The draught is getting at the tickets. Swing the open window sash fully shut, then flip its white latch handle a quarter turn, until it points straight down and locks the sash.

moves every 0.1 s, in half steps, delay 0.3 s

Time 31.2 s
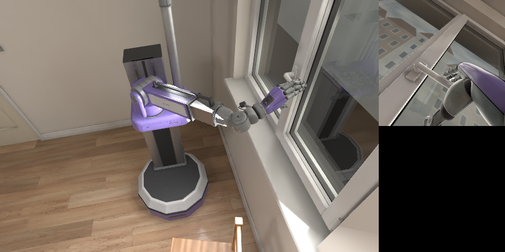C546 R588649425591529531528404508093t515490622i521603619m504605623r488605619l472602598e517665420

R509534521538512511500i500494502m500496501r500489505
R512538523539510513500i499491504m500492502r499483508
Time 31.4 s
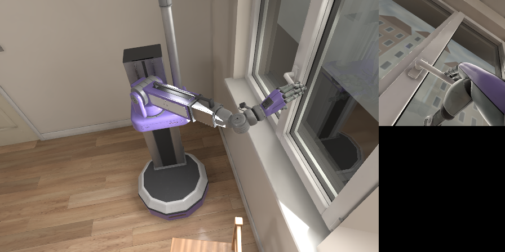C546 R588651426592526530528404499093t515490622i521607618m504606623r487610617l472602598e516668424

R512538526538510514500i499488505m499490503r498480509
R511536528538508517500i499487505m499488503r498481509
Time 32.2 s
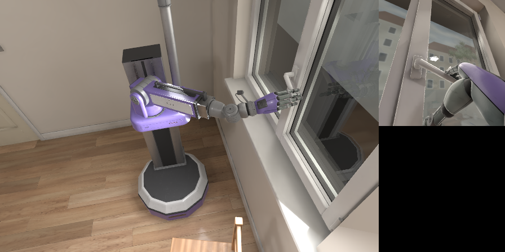C546 R587658433592525531537419454093t515490622i522609617m505609622r488616615l471602598e511672442

R498518536535488530500r499474506
R499518538535488527500m499496500
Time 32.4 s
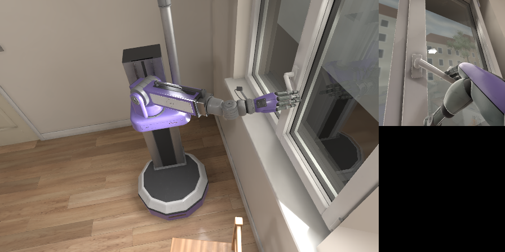C546 R586660435588531536547431445093t515490622i522605618m504605623r488611617l472601598e509669444

R500514540535488527500m499498500
R499512541537488527500i499491502m499499500
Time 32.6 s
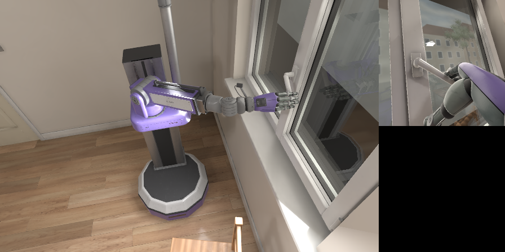C546 R585660437584535542554442439093t515490622i521602619m504601624r488607619l472602598e508666445

R499510544539488526500m500501500
R499508544540488524500i499493502
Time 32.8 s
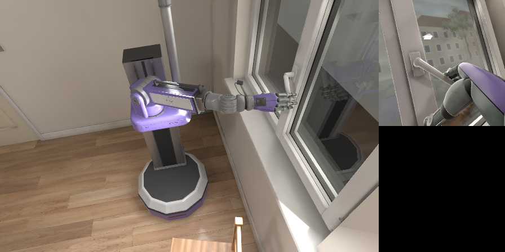C546 R585661439580536548560453435093t515490622i521601620m504600624r488605620l472602598e508664445

R498506546539488523500m500502500
R498504548540490521500i500495501m500502499r499478505
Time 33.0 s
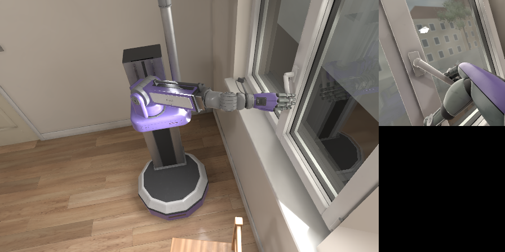C546 R584662441576536554564465432093t515490622i521601620m503600624r488605620l472602598e508662446

R499502550540492521500i500495501m501503499
R499498550543494521500i500496501m501503499
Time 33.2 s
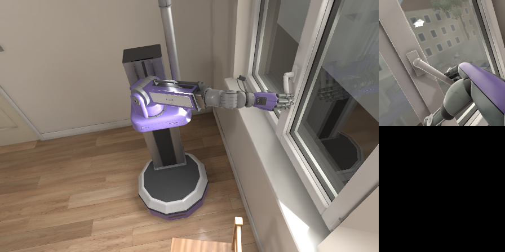C546 R584662444573534560568479430093t515490622i521600620m503601624r487605619l472602598e508660446

R499496550543494521500i500496501
R499494550542494518500i500497501
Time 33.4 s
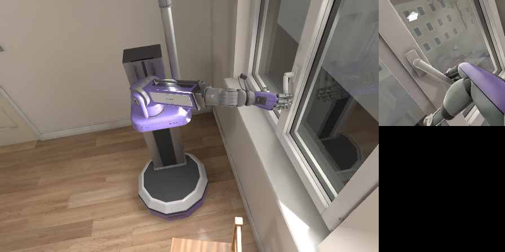C546 R583662446570531565570491429093t515490622i520600620m503602624r487606619l472602598e508658447

R499494544536494513500r500474506
R499494538529494509500i500498500r500473506
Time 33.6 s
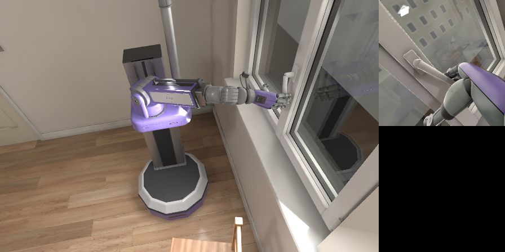C546 R583661449568527568570505429093t515490622i521600620m504604623r487608619l472602598e508657448

R498496533i500499500r500472506
R499496528511494502500
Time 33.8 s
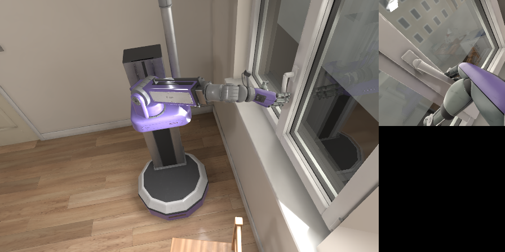C546 R583660452566522572569518430093t515490622i521600620m504605623r487609618l472602598e509655449

Ri500501500r500470506
Rr500469506
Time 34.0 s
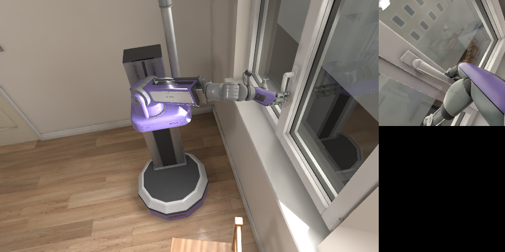C546 R583660453566517573569526432093t515490622i521600620m504605623r487609618l472602598e509655449

hold
R499498526510496501500i501500499r500468506
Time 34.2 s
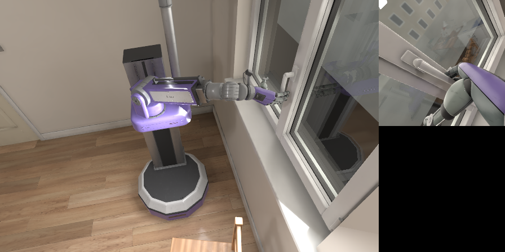C546 R583660454566517574569527433093t515490622i521600620m504605623r487609618l472602598e509654449

R499496528514496502500
R498494530519496503500i500501499r500468506
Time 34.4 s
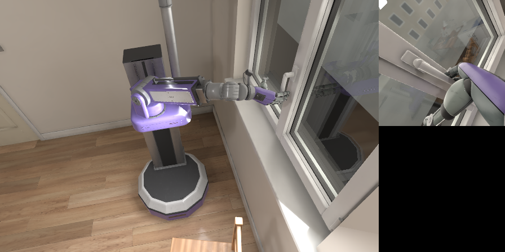C546 R583660454566516574569527433093t515490622i521602620m504605623r487609618l472602598e509654449

R497492531521494503500i500502500r501467506
R498492533524494502500
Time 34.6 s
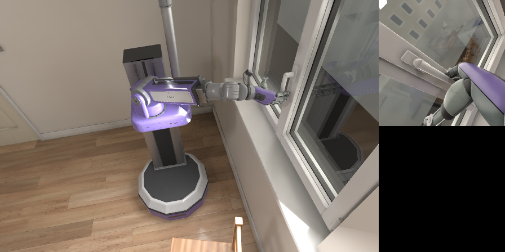C546 R583660454566516574569528433093t515490622i521602620m504605623r487608618l472602598e509654449

R498492536524494502500r500464506
R496498505496500499500r500462507
